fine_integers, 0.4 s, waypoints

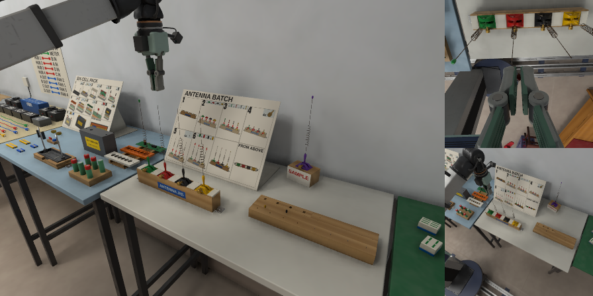R 239 628 345, 1 0 -100, 100 0 1, 4. Base. Camera 796 122 476, -51 76 -41, 83 55 -2
23883,62783,34476,22167,22181,56,389,0,0,0

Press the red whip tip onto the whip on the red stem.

22951,62660,31332,22215,22219,21,0,-23,0,0
